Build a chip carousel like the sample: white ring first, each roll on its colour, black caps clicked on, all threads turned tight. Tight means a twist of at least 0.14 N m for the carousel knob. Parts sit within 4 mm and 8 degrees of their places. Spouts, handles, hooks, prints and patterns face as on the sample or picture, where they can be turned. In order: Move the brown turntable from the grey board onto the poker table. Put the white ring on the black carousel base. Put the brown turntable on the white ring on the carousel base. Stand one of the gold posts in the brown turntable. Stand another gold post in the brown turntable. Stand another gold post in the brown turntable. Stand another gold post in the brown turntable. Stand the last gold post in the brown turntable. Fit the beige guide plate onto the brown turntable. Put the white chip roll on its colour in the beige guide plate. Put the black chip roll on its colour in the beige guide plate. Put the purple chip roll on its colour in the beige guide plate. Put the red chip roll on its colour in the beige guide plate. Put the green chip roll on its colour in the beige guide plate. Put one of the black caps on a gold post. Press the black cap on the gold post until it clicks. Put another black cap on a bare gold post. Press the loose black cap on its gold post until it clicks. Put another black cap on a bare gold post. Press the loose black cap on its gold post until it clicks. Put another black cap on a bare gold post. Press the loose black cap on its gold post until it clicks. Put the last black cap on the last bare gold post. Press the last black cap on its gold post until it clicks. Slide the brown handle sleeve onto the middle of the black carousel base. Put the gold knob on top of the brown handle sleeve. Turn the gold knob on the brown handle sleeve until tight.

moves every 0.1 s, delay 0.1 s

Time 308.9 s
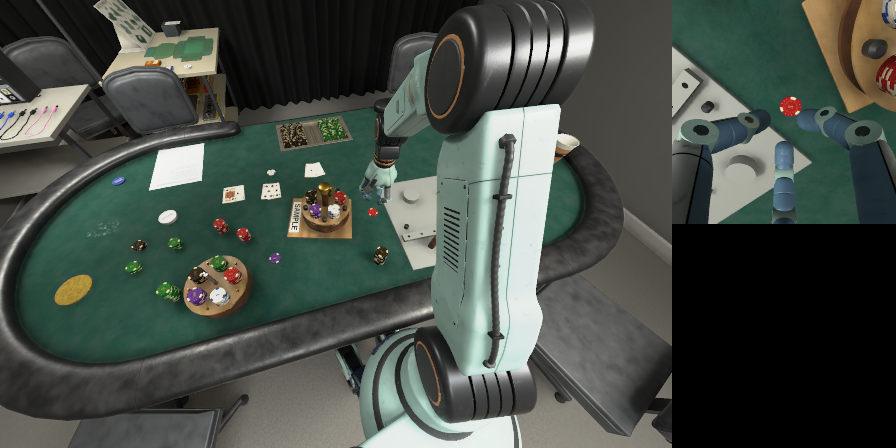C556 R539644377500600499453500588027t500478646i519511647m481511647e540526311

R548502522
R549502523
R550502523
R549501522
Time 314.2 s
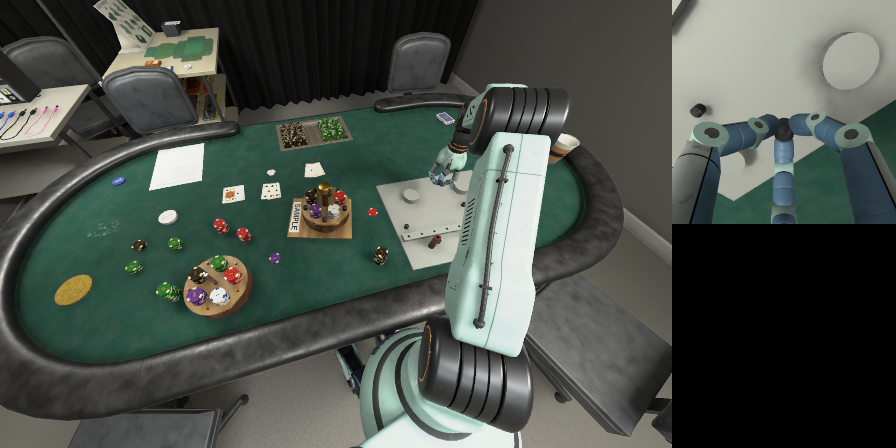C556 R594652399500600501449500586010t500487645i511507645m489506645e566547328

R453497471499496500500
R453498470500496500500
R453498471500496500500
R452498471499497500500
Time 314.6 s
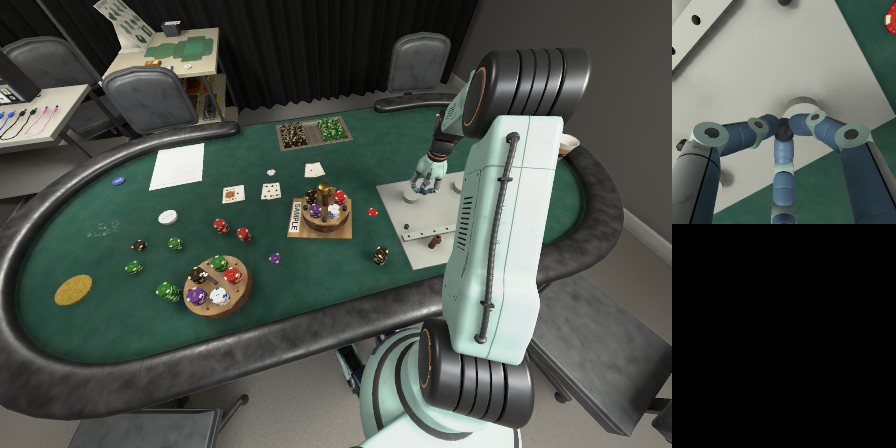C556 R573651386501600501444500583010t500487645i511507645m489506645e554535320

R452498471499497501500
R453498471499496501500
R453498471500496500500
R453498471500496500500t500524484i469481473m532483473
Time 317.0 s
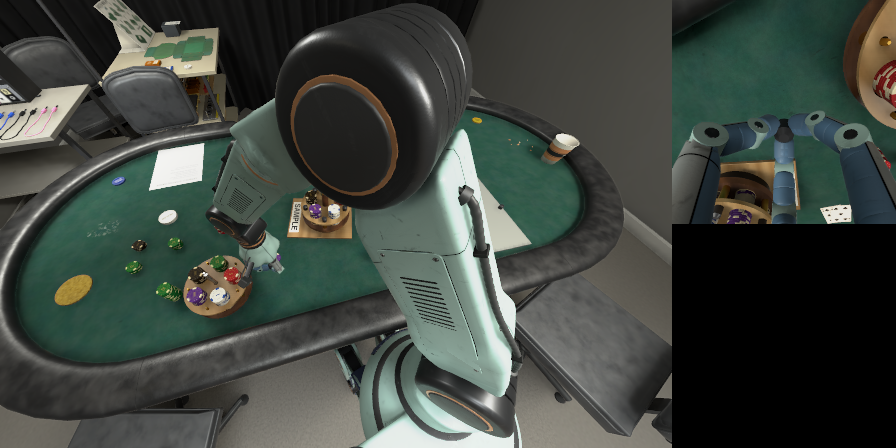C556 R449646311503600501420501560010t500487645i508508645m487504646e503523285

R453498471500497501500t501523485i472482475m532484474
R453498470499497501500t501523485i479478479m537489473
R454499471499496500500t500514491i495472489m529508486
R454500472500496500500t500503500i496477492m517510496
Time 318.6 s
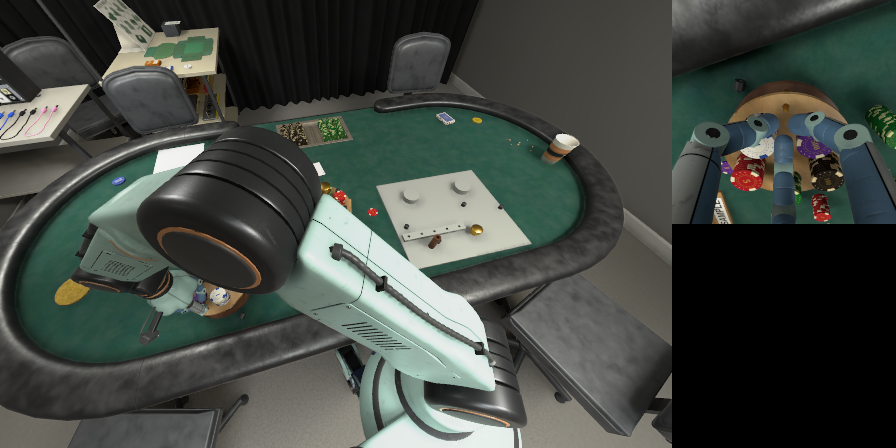C556 R413647288500600500418500557020t500481646i515509646m485509646e483535277

R515495503496516507500
R515495503495517507500
R514495503495517507500
R514495502494516507500
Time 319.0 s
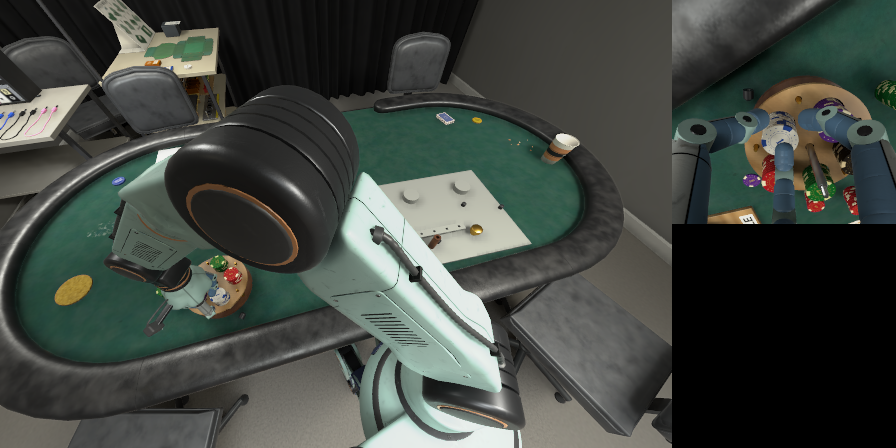C556 R419644289489599495435497576030t500477646i520511646m480512646e491528279

R515495502494516507500
R515495503493516506500
R514496503493516505500
R513497503493516505500
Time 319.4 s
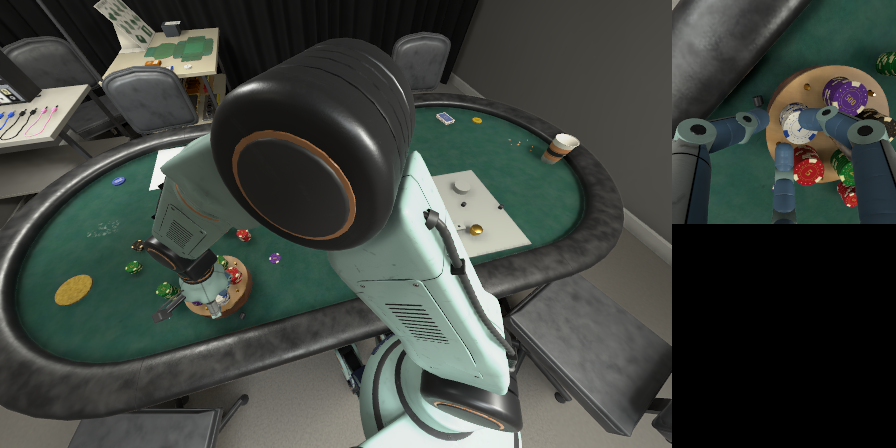C556 R425642290478597490455499590030t500477646i520512646m480512646e499523280

R514498503492516506500
R515500503491515506500
R515501504491515505500
R514502504491515504500
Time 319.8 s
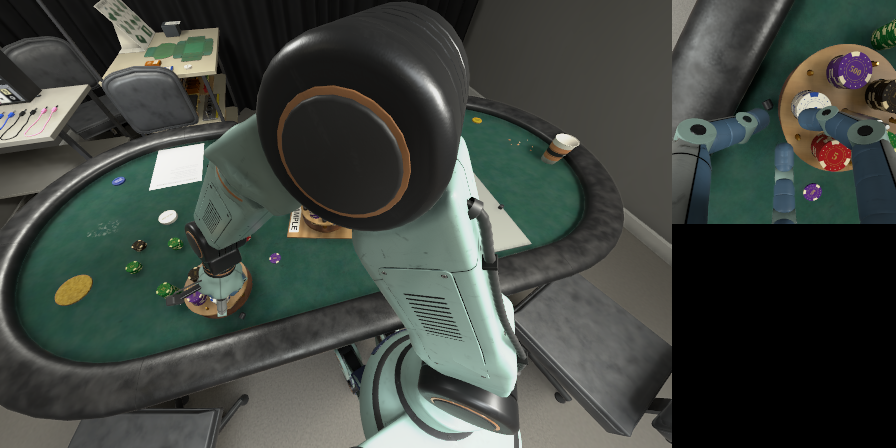C556 R431642291466593484478508597030t500477646i520512646m480512646e506520282

R513504504490515504500
R513506504490514504500
R513507504490514504500
R512507504489515504500
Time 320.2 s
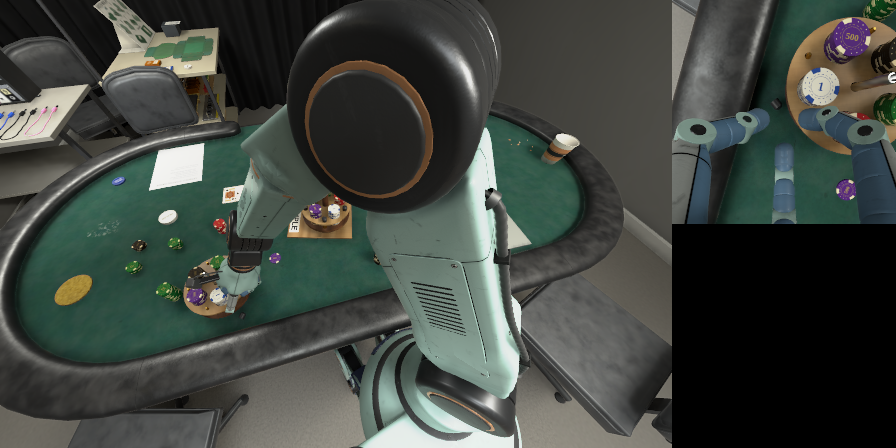C556 R436644293457588479498522598030t500477646i520512646m480512646e509519284

R512508504488515504500
R511509504488514504500
R511509504488513504500
R511509504488513503500
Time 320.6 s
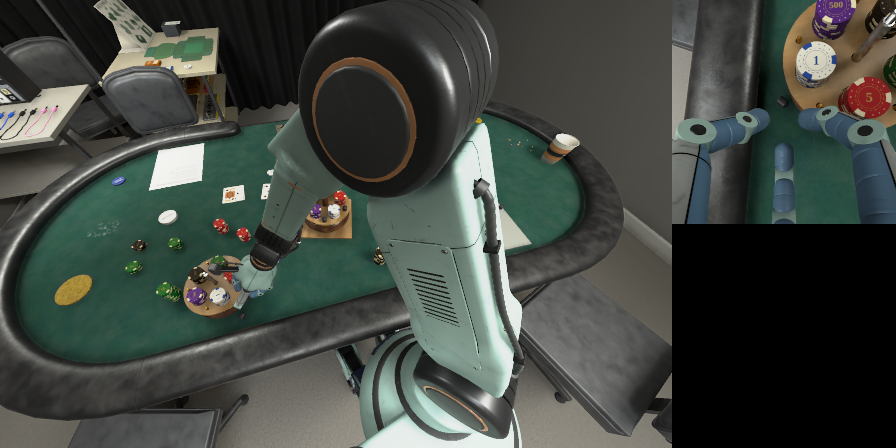C556 R441648294447581474516539590030t500477646i520512646m480512646e510521289

R510510504487513503500
R510511504487513503500
R509513503486513503500
R507513502486512502500
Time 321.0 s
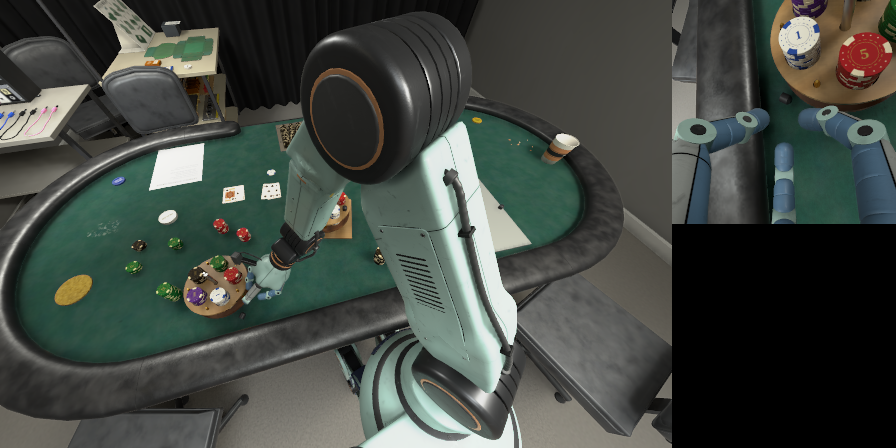C556 R445652296438573470531557576030t500477646i520512646m480512646e508526297

R504514501486511502500
R502515499486511502500
R499514497486511502500
R497514497485511502500
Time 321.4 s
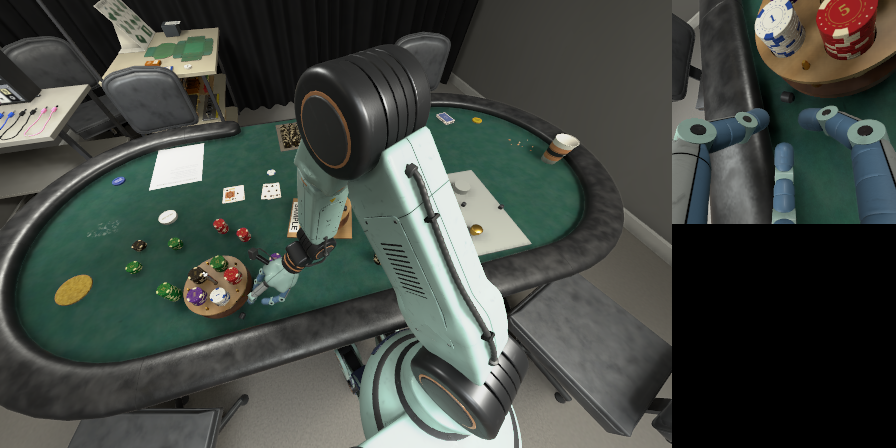C556 R446658295430564467540572556030t500477646i520512646m480512646e505534305

R495514496484510502500
R494513496484509502500
R494513496484509502500
R494514496485508501500
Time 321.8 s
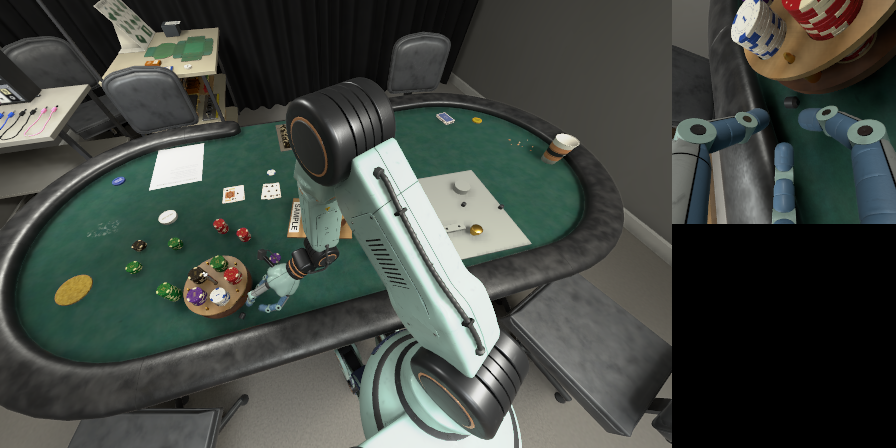C556 R443664294424553463544584531030t500477646i520512646m480512646e500544312

R493515496489506501500
R492515495494503501500
R492514495
R493511496
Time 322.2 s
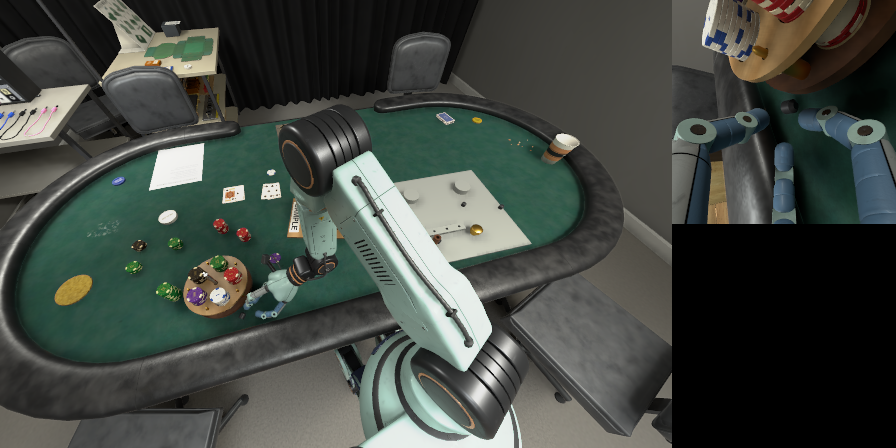C556 R440669292421548462544588519030t500477646i520512646m480512646e496552315

hold
R499501500
R500500500
hold
R498500499
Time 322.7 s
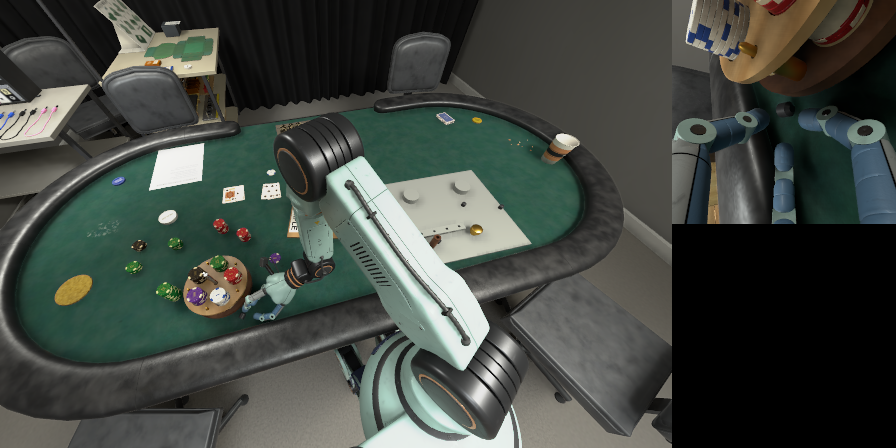C556 R439671291421548462544588519030t500477646i520512646m480512646e494555315

R494502498
R491503496
R489504495
R489503495
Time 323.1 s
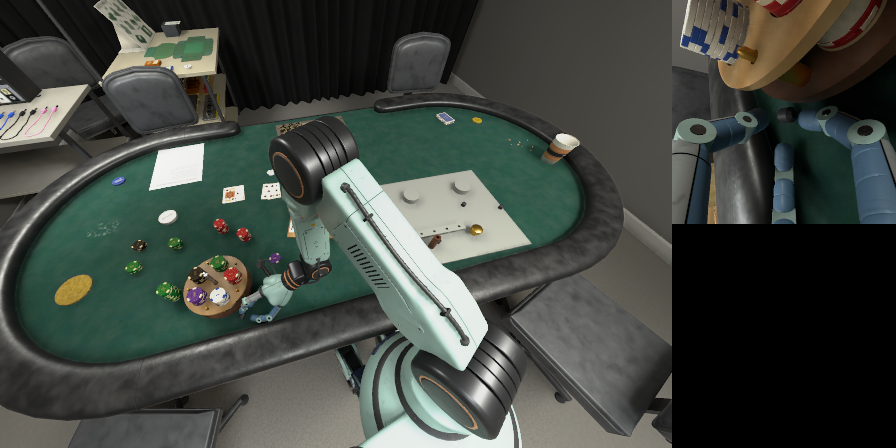C556 R435672290421548462544588520030t500477646i520512646m480512646e491556314

R490503495
R491502495
R492501497
R494501497
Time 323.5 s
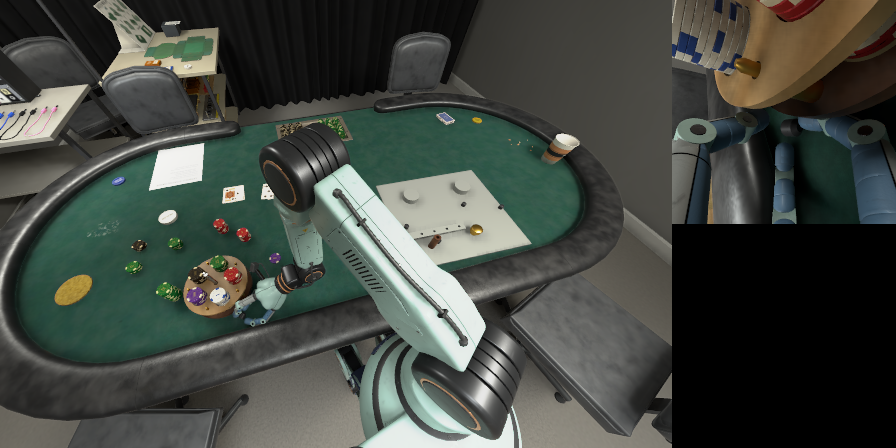C556 R431673288421548462544588520030t500477646i520512646m480512646e488557312

R497501498
hold
Rm499499500
Rt500504500i496498500m503497500
hold
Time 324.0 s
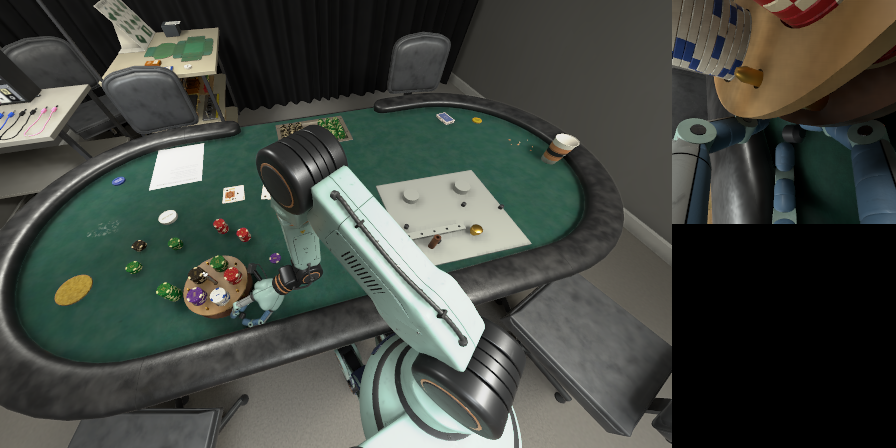C556 R430673288421548462544588520030t500477646i520512646m481512646e488557312

Rm503497500
Rt500501500i498499499m502499499
Ri500499500m501500500
Rt500501500i498499499m502499499
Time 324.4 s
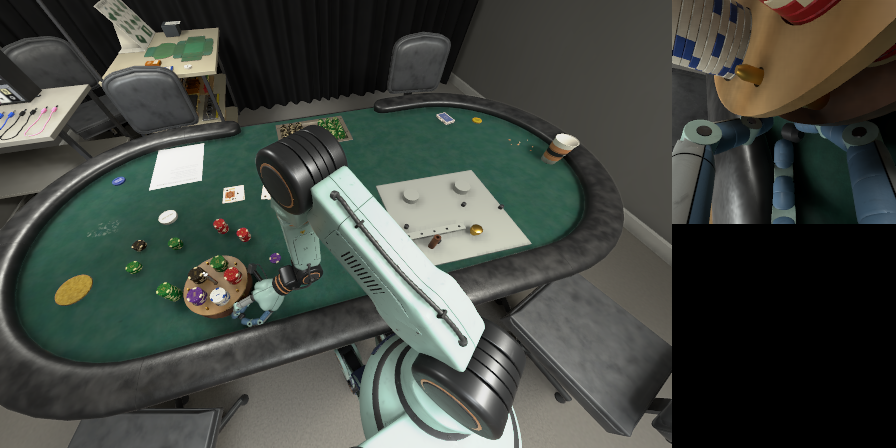C556 R430673288421548462544588520022t500481646i516510646m484509646e488557312

Rt500504499i494496498m506497498
Rt500506498i492496497m507496497
Ri493496497m507496497
Rt500498502i503502502m497502502
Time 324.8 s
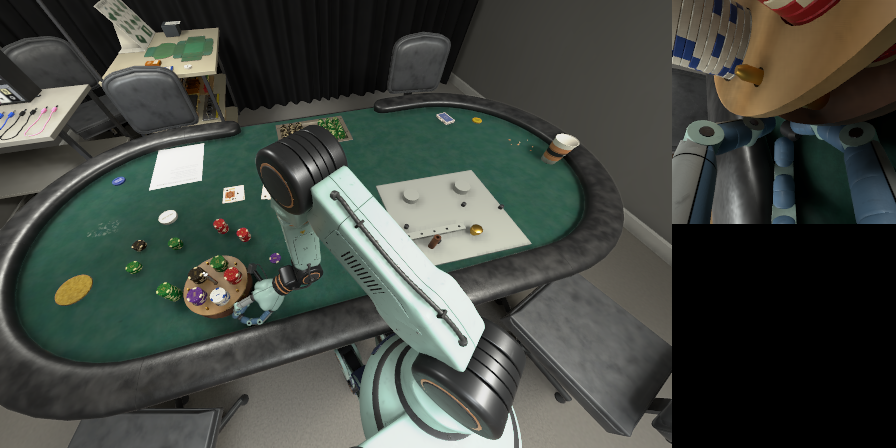C556 R430673288421548462544588520013t500485645i513506645m487507645e488557312

Rt500496502i503503502
R503499501i504504502m497504502
R506498503i502502501m498501501
R508497504
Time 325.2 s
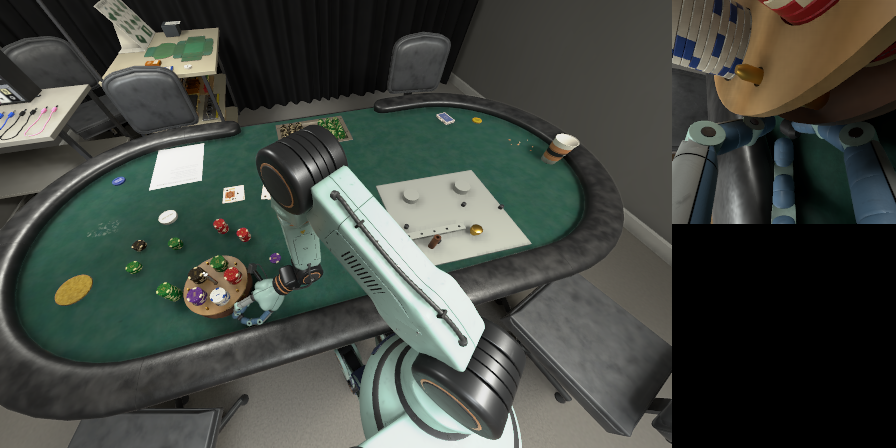C556 R431673288421548462544587519020t500482647i516509647m484509647e489557312

R510497505m500499500
R513497507i499500500
R514497507m501500500
R513497506
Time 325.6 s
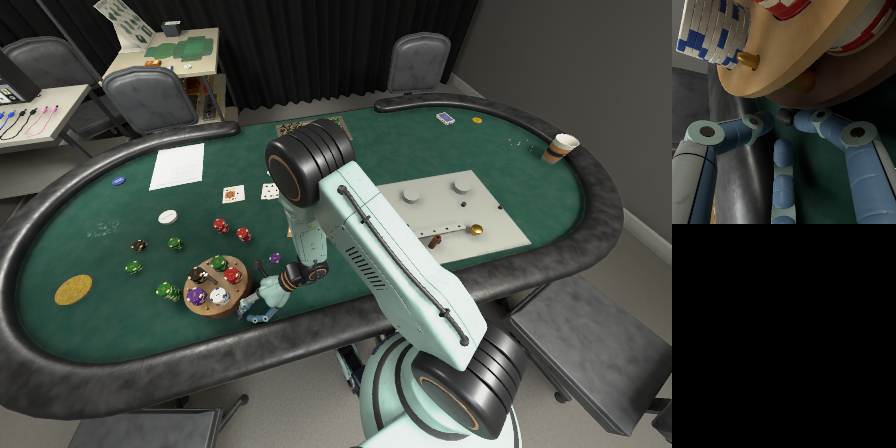C556 R436672290421548462544588520021t500482646i516509647m484509647e492555315

R509498504
R505499502
hold
hold
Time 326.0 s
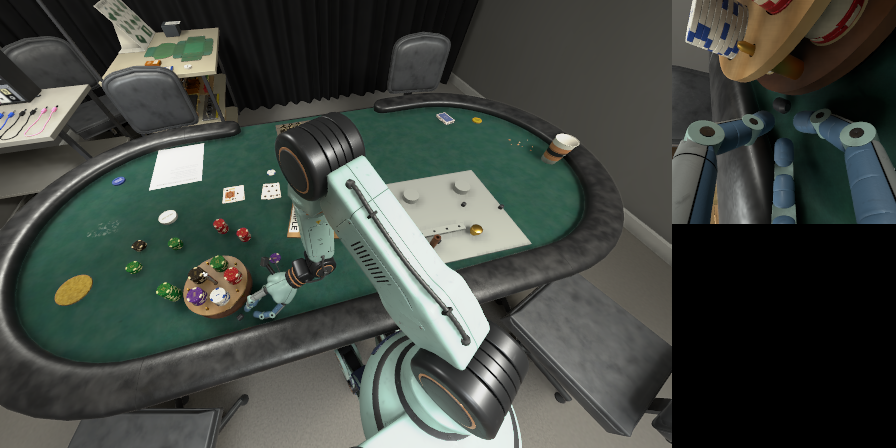C556 R439671292421548462544588520020t500482646i515509647m485509647e494555316

R496501498499501500500t500498500i502501500m498501500
R492502496499502501500t500496500i504502500m496502500
R490503495499501502500
R491503496498501502500
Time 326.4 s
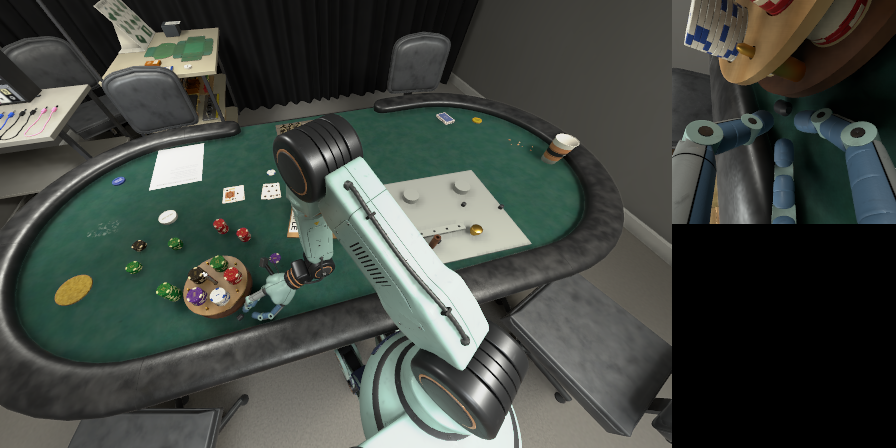C556 R437672291420547463544588518025t500479646i517510647m483510647e492556315

R491502496498502501500
R491502495499502501500
R492502495499501501500
R492502496499501501500
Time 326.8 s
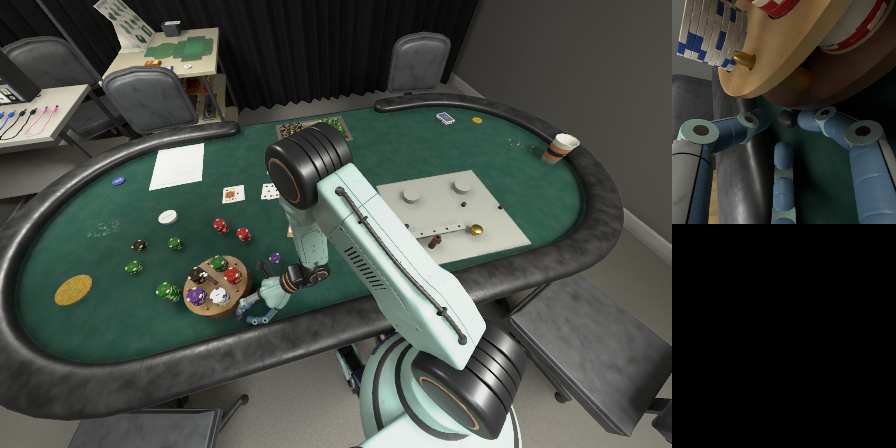C556 R433673289418545463542589515028t500478646i519511647m481511647e489559314

R492502496
R493501496
R493500496
R493500495m497499500
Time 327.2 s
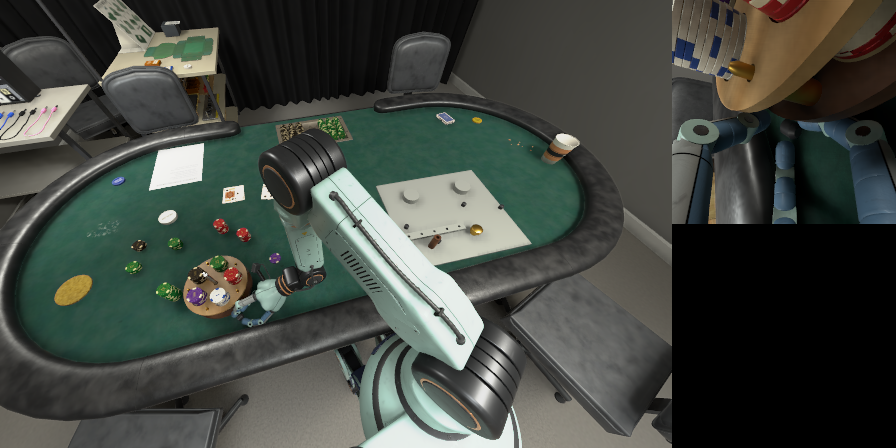C556 R430673288418544463542590514028t500478646i519511647m482512647e487560312

hold
hold
Ri501499500m495498500
Rm494498500
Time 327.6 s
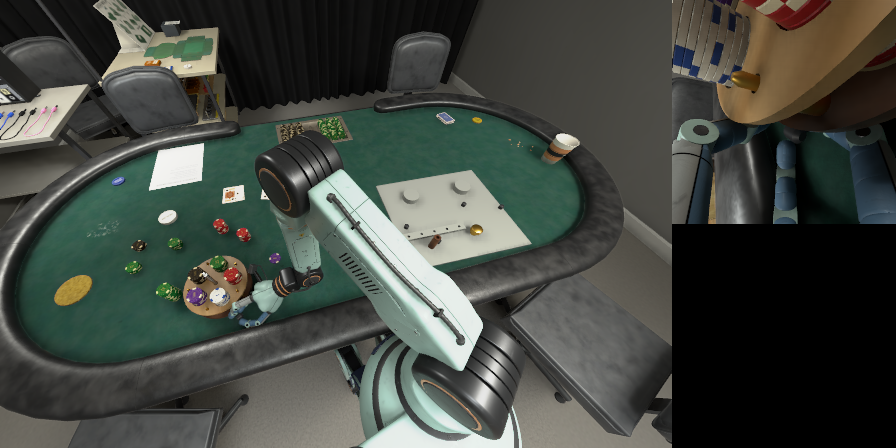C556 R429673287418544463542590515027t500478646i519512647m484512646e486560312

hold
R499500498500499500500m493498501
R499500499500497500500i502499500m492498501
R498500499500497500500m492499501
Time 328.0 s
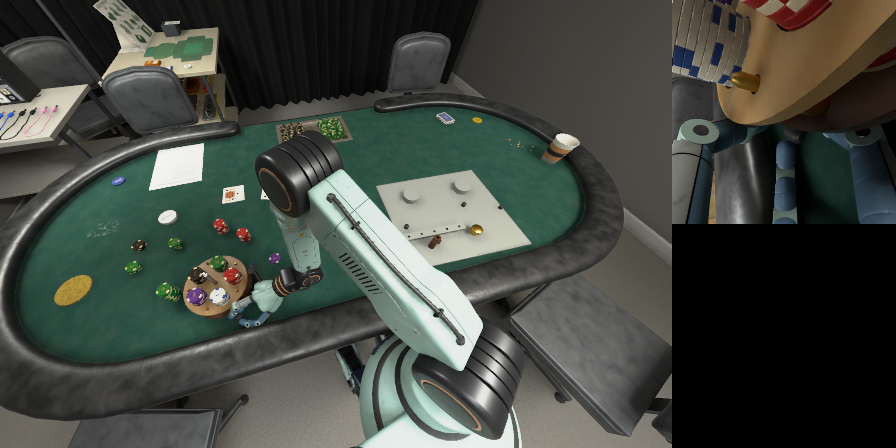C556 R429673287419544462541590516026t500478646i518512646m483511646e487560312

R498500500500496500500i503498500
Ri504498501
Ri505497501
hold
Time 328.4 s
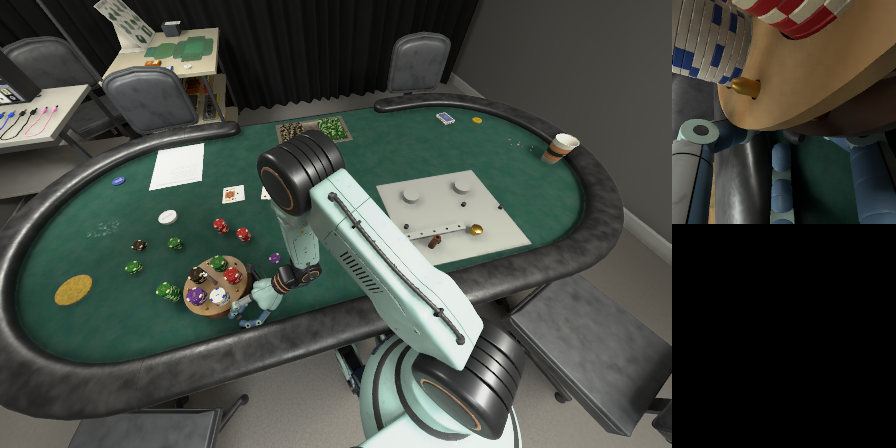C556 R429673288420544459541590517028t500478646i516512646m478510647e487560313

Rt500505500i500496501m504500500
Ri499496501m505500500
Rt500505500i498496501
Rt500503500i497496500m505498500
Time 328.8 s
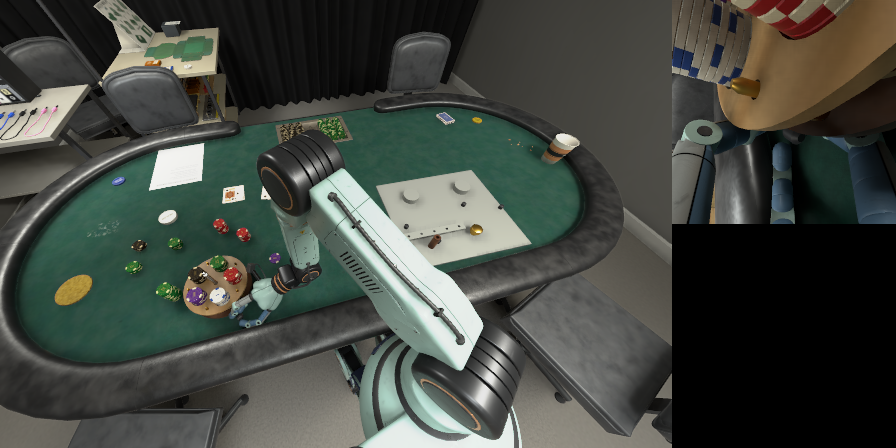C556 R428673287420544459541590517023t500482647i515511646m481510647e487560313

Rt500502500m504498500
Rt500501500i500498500m503499500
Rt500503499i496496498m504498498
Rt500505498i493495496m507497496
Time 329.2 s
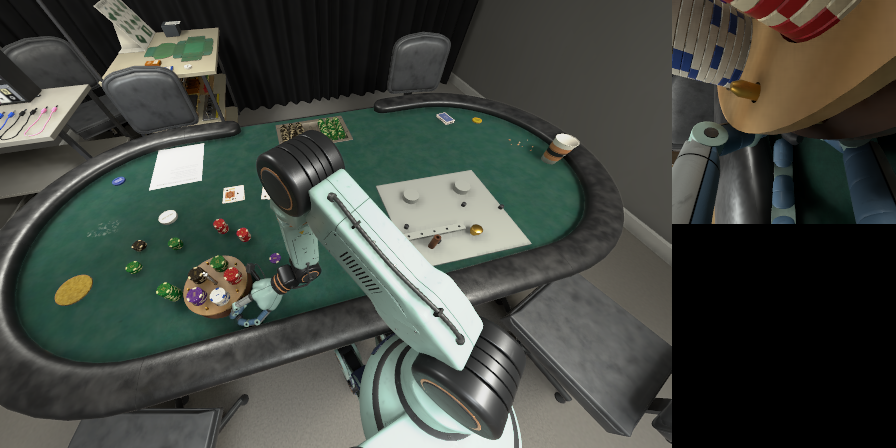C556 R428673287420544458541590517018t500484647i514510647m483509647e487560313

R501500500t500504498
R504500502t500504499i493495497m507497497
R507499504t500502499i493496497
R508499504
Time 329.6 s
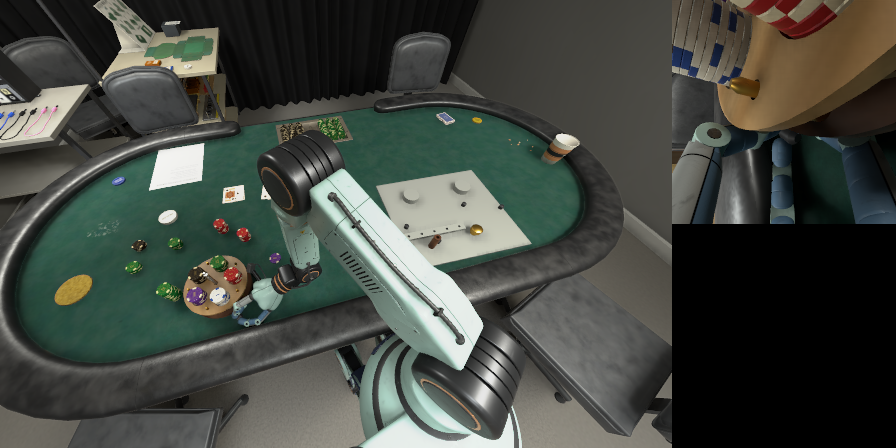C556 R429673288420544458540590517012t500490645i513506646m484506646e488560314

R510498505t500495502i500502501m503502501
R514497507i500503501
R516497509i500503501m504502501
R515497508i499502500m505501500
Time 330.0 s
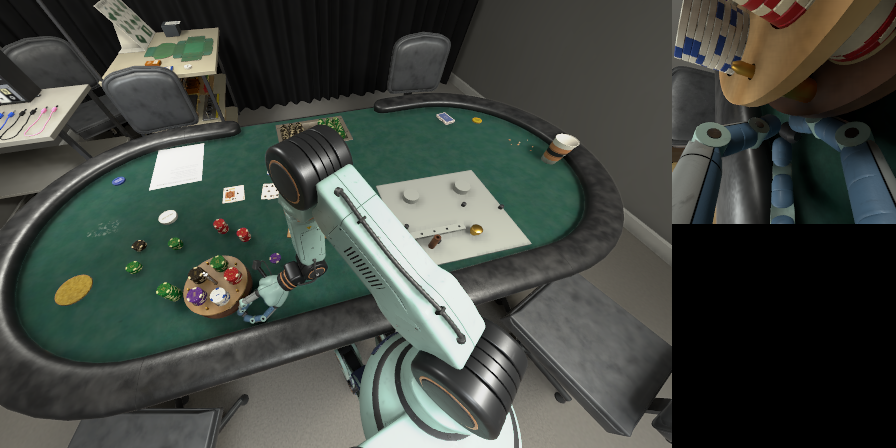C556 R434672290420544458541590517015t500487646i514507647m484508647e491559315

R511498505499500500500m505500499
Ri497501499
Rm504499498
Rm504499498
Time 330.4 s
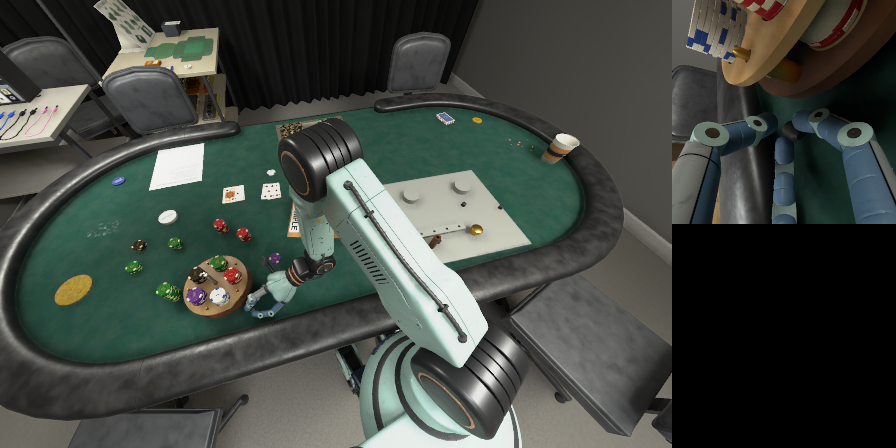C556 R438672292420544458540590517017t500485646i515509648m486509648e494558318

Ri496499498
Ri495499498m504499498
hold
Ri495498498m505499498
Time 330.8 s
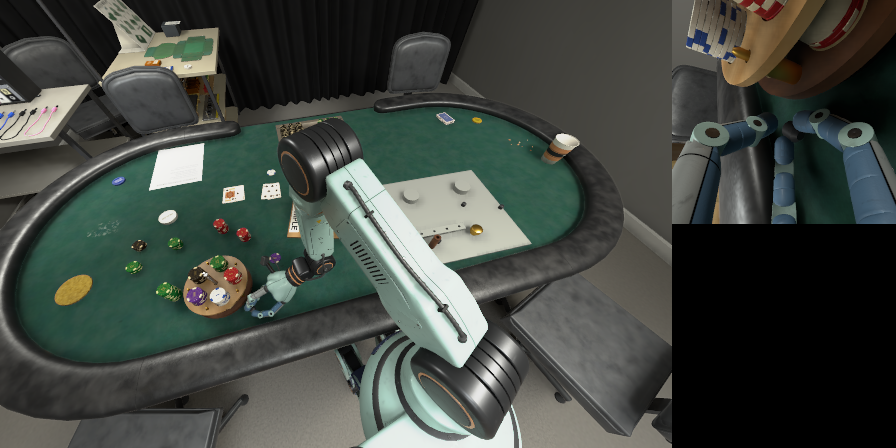C556 R438672292420544458540590517016t500485646i515509647m486508647e494558318

Ri494498498m505499498
R503498502501500499500
R512494506502500496500
R518491510504500493500i493498497m505499497
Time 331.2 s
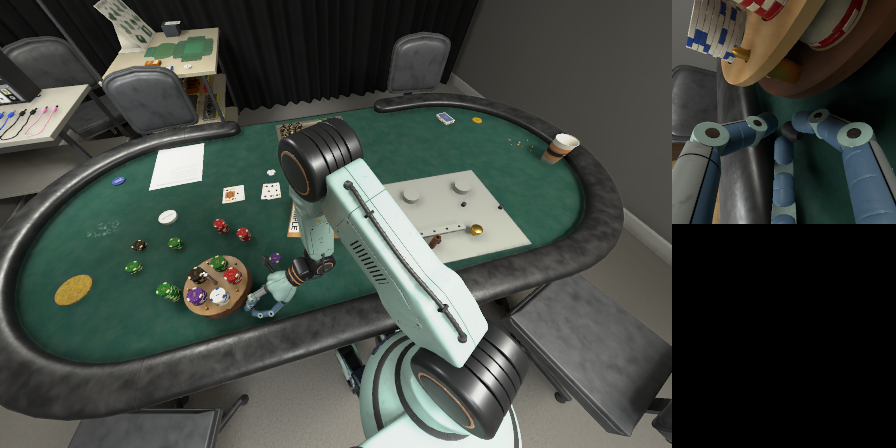C556 R439671293421545459542589517016t500485646i515508647m486508647e496556318

R517490512505499490500
R513491513505499488500
R508493514505498485500m506499497
R505494514505497483500i493498497
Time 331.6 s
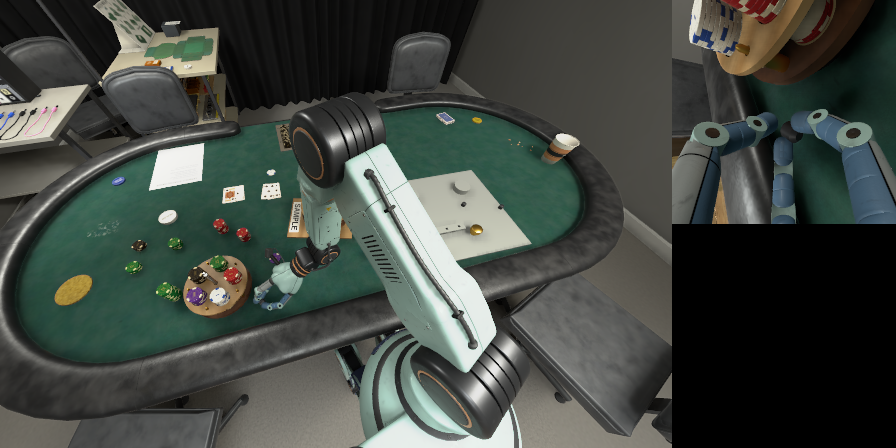C556 R446668298429559461555580524015t500485646i514508647m486508647e502544313

R504495514506497482500
R503495514507498482500m507499498
R503495514507498482500
R504495514506498482500i492499497
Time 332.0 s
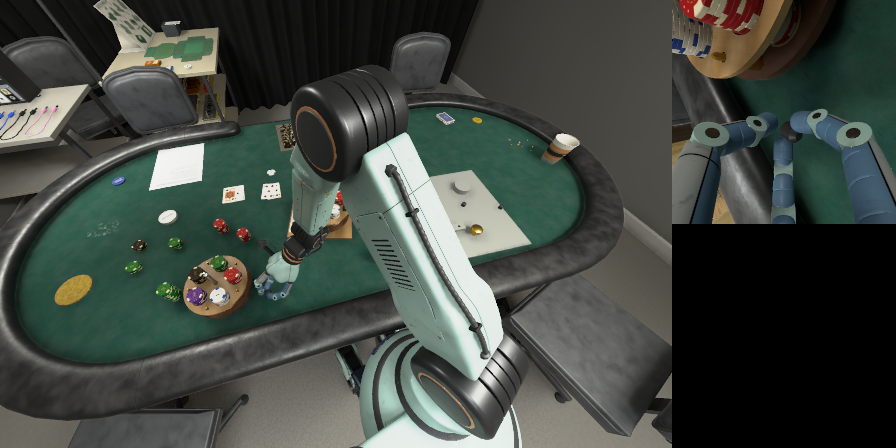C556 R449666304449579465572561532015t500485646i514507647m486508647e504535305

R504495515506497482500
R504497514507498482500m508498497
R506498514510499484500
R507499513513499487500
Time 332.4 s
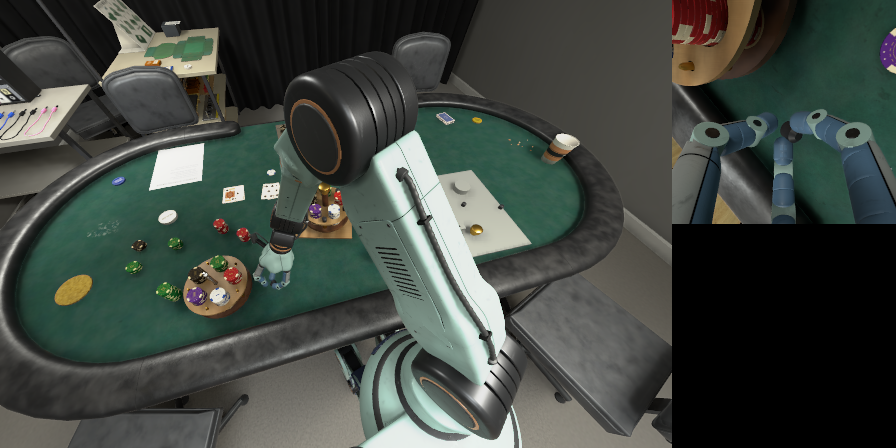C556 R451665311472592472584537540015t500485646i513507647m486508647e503532300

R508501511515499489500
R508502510516500490500m509499497
R508503510517500490500
R508506508517499490500i492500497
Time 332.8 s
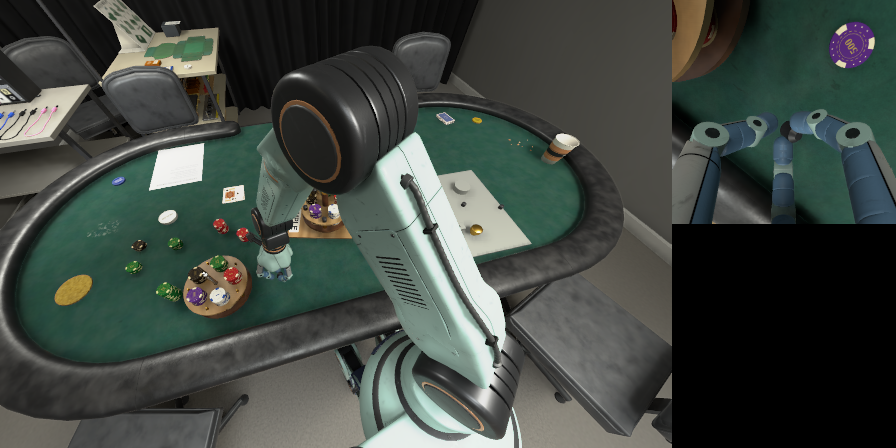C556 R455665316488599494588514546015t500485646i513507647m486507647e501530295

R505510506517499490500
R503514503516500491500
R501516500515500492500m509499496
R500513499512500494500
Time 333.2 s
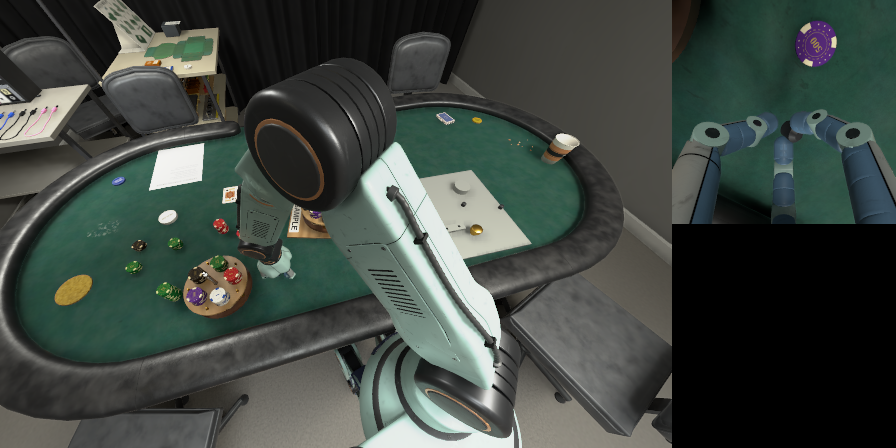C556 R457669319500599514588493547015t500485646i513507647m486508647e496532293

R499507500507500496500m510499496
hold
hold
Rm510498496
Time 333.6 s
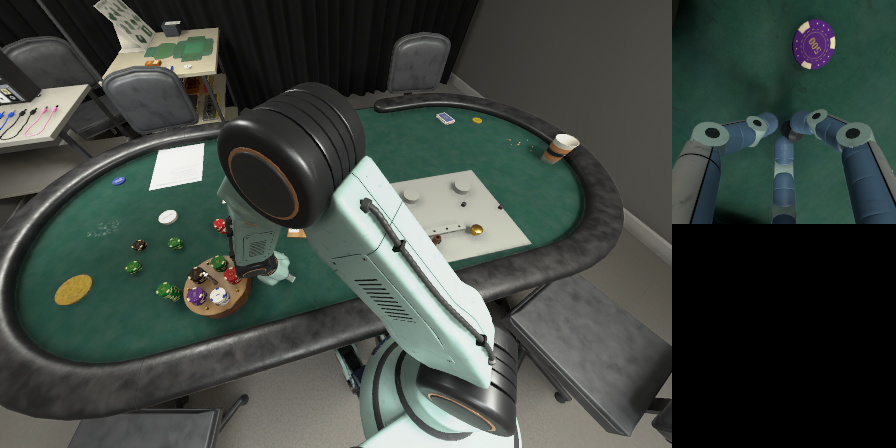C556 R457672319506597525587483546015t500485646i513507647m486508647e491535291

hold
R500501500
R500505500i491500497m510498495
R500507500t500493500i498504498m504502496
R500505500i499505498m503502496
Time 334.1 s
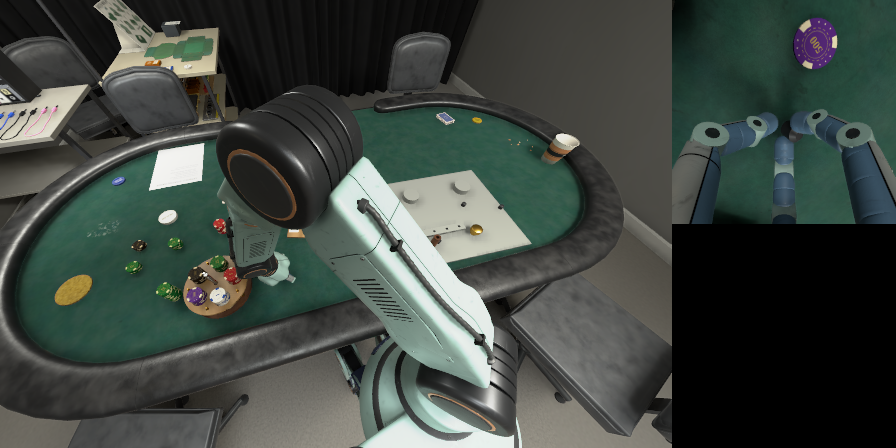C556 R457674319506597525587483546015t500485647i514507647m486508647e490536291

Ri500505498m501503496
Ri500504499m500502498
R500498500i500502499m499502499
R500491500i501501500m498501501
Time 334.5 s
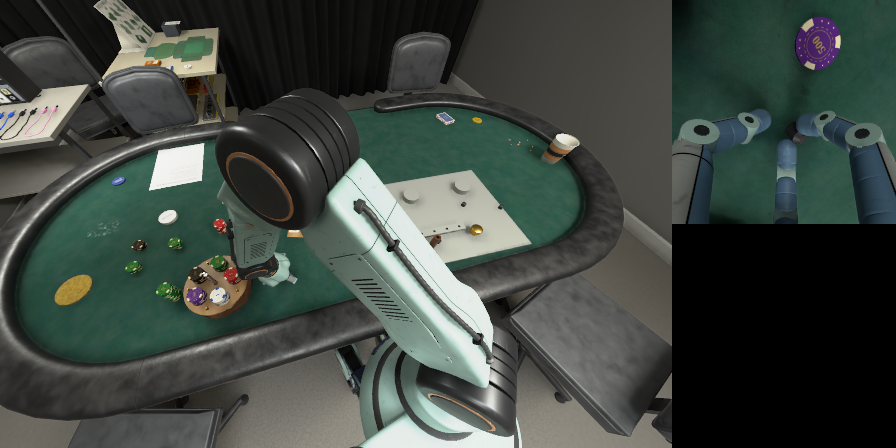C556 R457674319506597525587483546024t500478646i515513645m486511643e490536292

R500486500500499500500i503499501m497500502
R501486501499497500500i504498502m496500503
R501490501497494500500m496500502
R501492502494490499500
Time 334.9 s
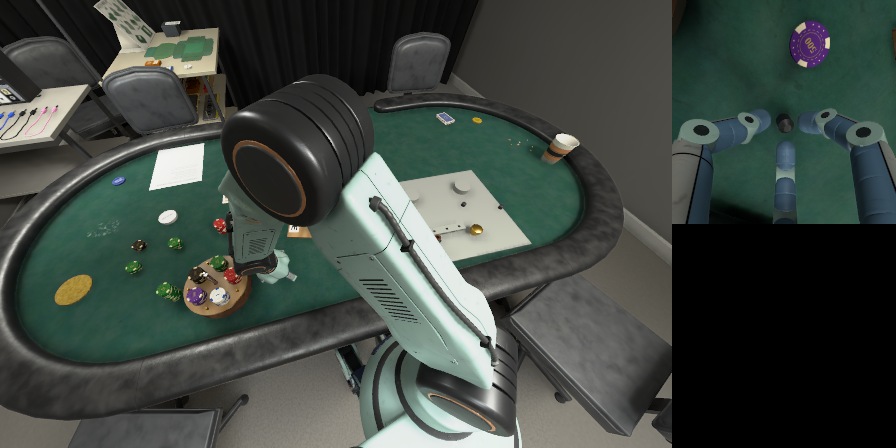C556 R457669319505597523585484551027t500478646i518512647m482511646e493532291

R502493502492486498500
R502493502491485499500
R502494502491485500500
R502494503492484500500
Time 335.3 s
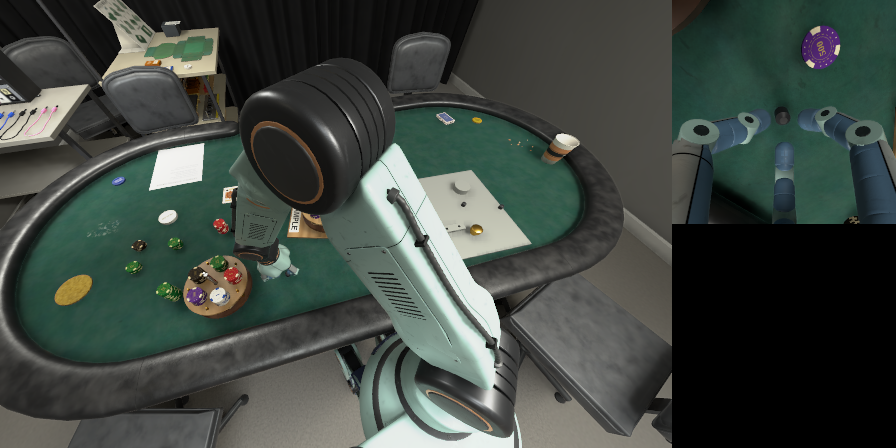C556 R458666320503599513574489567028t500478646i519511647m481511646e496531292

R502494503492484500500
R502494502492485500500
R502495502493487501500
R501497501496492501500
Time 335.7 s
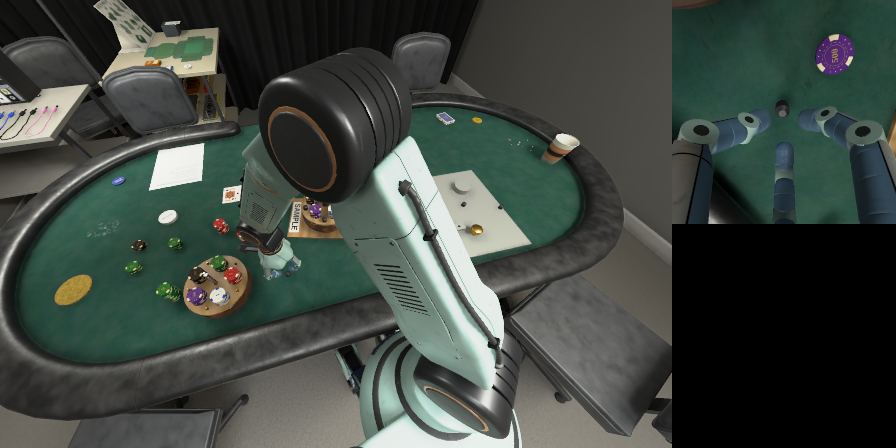C556 R459663320500600501555499583028t500478646i519511647m481511646e501529295

hold
R500500500500499500500
hold
hold
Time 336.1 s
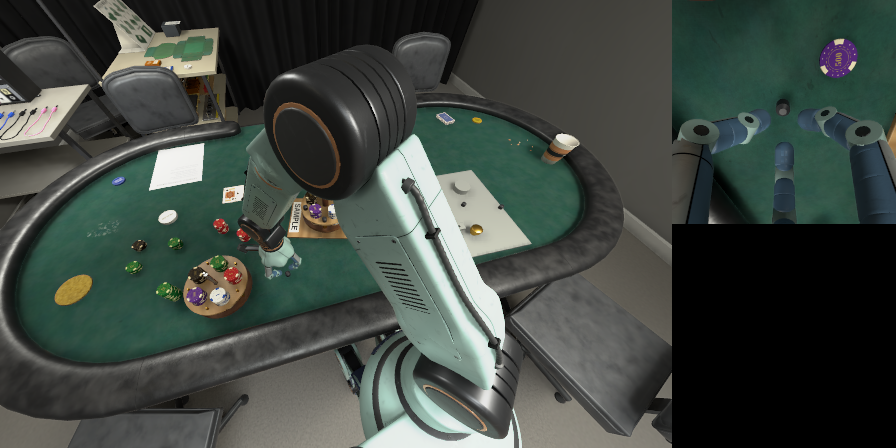C556 R459663321500600500553500585028t500478646i519511647m481511646e501529295

R501510499
R502519499
R502522499
R501520499
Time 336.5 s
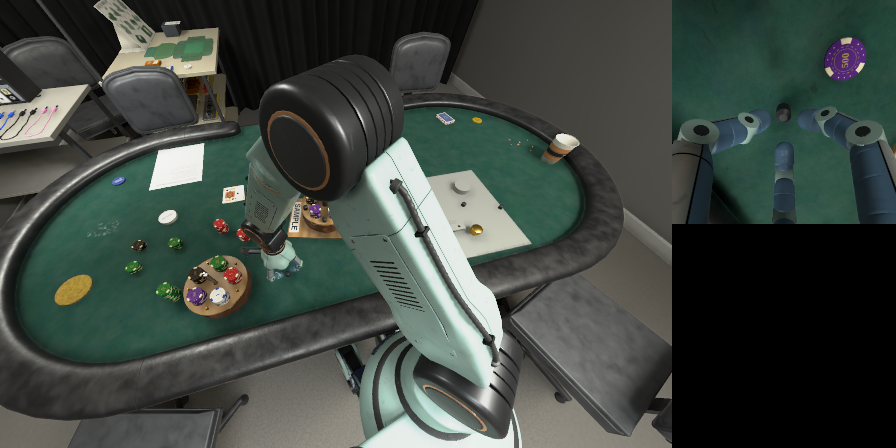C556 R460670320500600500553500585028t500478646i519511647m481511646e498533297

R500517500
R500513500
R500507500
hold
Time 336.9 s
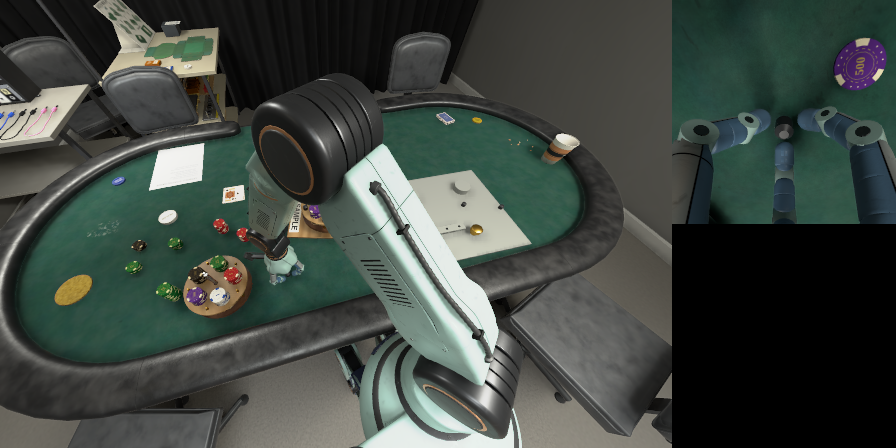C556 R460675320500600500553500585028t500478646i519511647m481511646e495537299

R500500500
Rt500505500i495497500m504497500
Rm508495500
Rt500505500i495497500
Rt500505500i495497500m504498500
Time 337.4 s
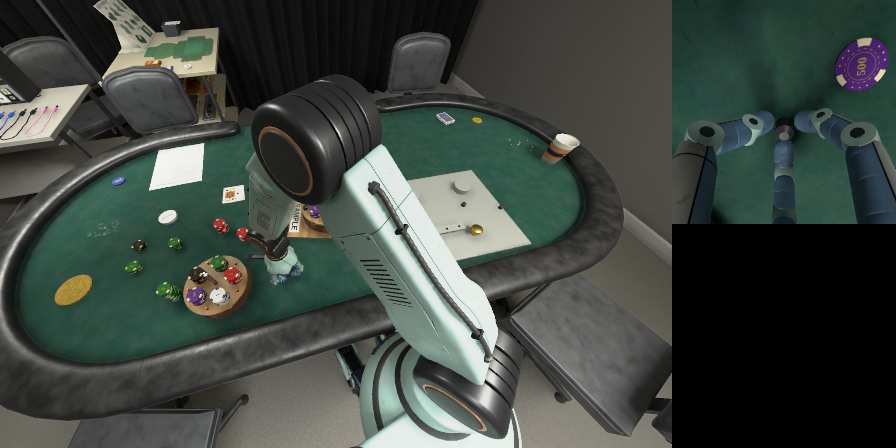C556 R460675320500600500553500585017t500483647i515509647m487508646e495537299

Rt500503500i498498500
Rt500508496i489493494m510494494
Rt500517490i477486484m522487485
Rt500522486i472483477m528484478
